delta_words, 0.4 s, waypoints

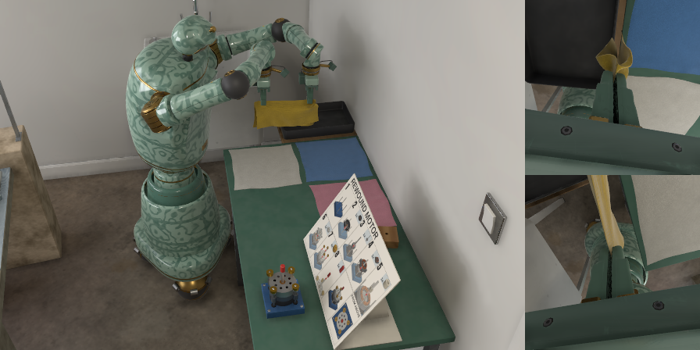R -24 1152 1858, -1 100 0, 4 0 -100, 2. L 157 1153 1866, -1 100 -1, 3 -1 -100, 2. Base. Camera 1335, -2 63 77, 100 2 0

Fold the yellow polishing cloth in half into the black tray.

R near 2 tipaway 0 close 1 L near 2 tipaway 0 close 1 B500499500
